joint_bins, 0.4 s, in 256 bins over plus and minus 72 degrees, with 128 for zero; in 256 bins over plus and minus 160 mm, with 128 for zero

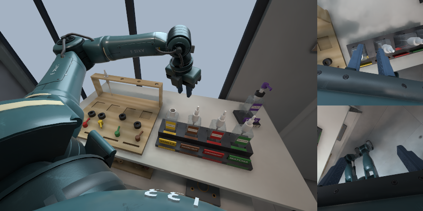R joints 141 74 -111 114 -66 110 -119, 339 -351 1151, 0 0 -100, -34 -94 0, 110. L joints 102 58 -89 115 -96 85 55, 475 232 1058, 36 -2 -93, -6 -100 0, 30. Torso joints 397. Base. Head 39 40. Camera 95 54 1334, 59 48 -65, 64 -77 0

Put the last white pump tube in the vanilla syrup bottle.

128 128 128 128 128 128 128 255 129 155 130 127 123 131 122 84 128 128 128 128 128 128
